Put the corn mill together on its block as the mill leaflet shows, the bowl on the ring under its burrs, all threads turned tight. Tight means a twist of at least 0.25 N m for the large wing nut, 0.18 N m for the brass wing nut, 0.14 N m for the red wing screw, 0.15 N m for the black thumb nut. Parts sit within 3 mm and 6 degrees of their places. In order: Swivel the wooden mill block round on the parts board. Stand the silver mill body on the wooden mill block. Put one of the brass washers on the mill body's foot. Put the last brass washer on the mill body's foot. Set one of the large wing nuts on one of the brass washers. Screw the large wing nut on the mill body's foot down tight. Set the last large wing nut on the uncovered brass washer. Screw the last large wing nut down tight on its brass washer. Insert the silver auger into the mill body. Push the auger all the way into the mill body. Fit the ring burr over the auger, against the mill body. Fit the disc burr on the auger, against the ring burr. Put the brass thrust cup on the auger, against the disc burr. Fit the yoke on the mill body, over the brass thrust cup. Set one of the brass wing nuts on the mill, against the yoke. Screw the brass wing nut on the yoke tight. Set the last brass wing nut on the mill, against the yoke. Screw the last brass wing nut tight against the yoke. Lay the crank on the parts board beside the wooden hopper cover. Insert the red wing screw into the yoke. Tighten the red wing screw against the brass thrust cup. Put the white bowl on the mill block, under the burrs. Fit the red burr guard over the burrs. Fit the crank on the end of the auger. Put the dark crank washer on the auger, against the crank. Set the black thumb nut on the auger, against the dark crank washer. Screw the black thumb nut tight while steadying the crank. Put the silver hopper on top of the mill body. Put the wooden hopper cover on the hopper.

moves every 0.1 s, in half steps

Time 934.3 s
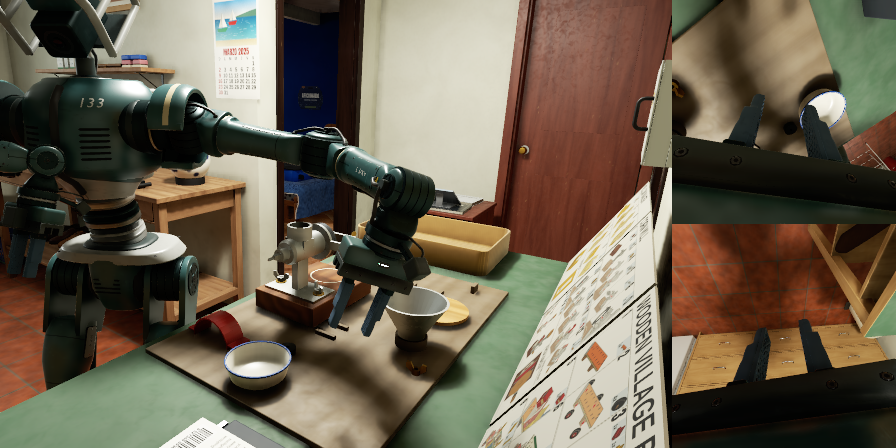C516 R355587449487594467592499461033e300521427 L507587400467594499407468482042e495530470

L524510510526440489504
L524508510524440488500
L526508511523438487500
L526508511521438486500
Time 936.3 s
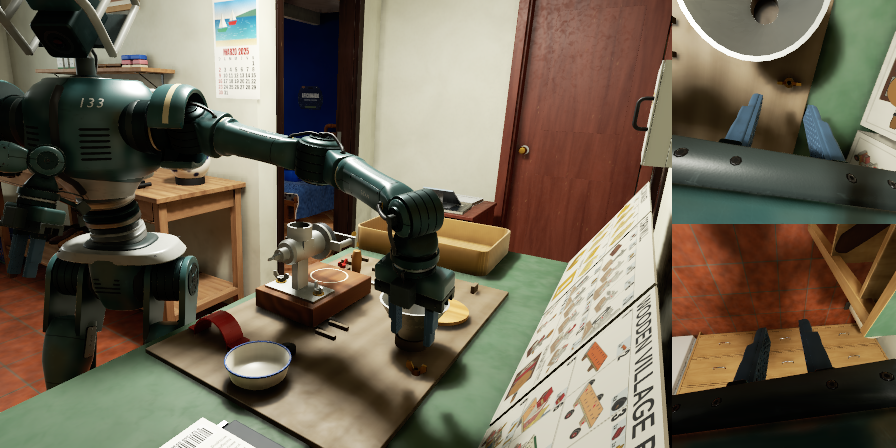C516 R355587449487594467592499461033e300521427 L534595412510597522584504445046e493532465

L515542515501476489500
L508534511
hold
L500500500500500500500
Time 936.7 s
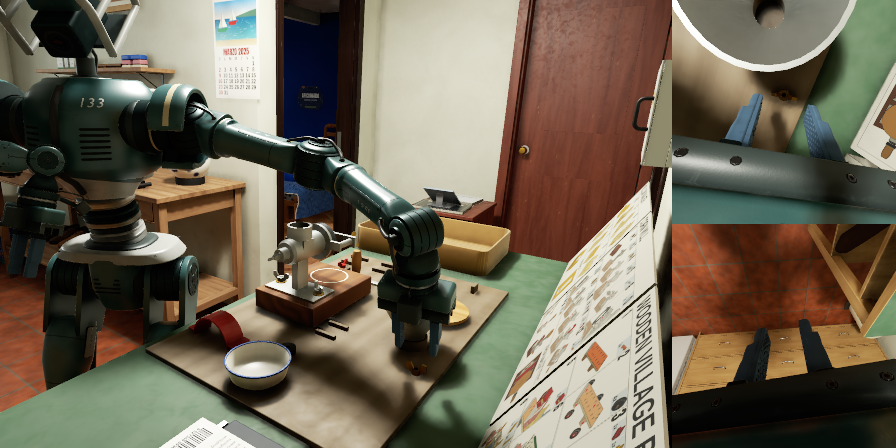C516 R355587449487594467592499461033e300521427 L536601414512596524589500455046e492535464

hold
L500500500
L500504500
L501520503
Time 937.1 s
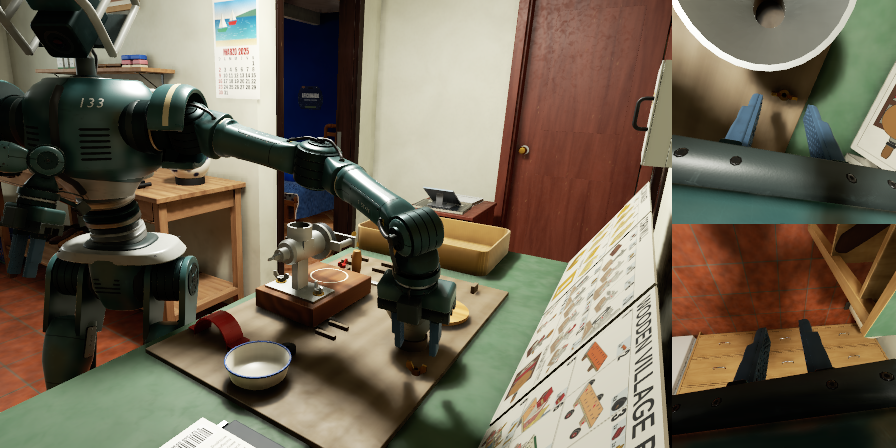C516 R355587449487594467592499461033e300521427 L536601414512596524589500455046e492535464

L503536504
L504540505
L504534505
L503526506500498500500
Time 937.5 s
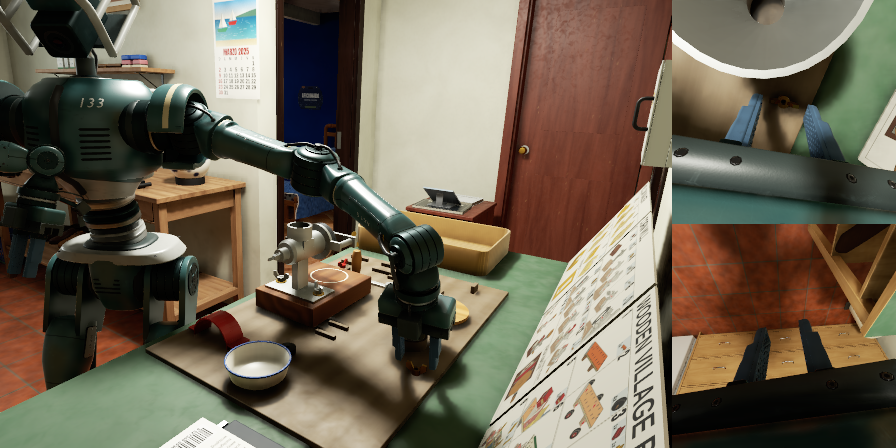C516 R355587449487594467592499461033e300521427 L537609415512596524589500455046e491537463

L502524505
L501516503
hold
hold
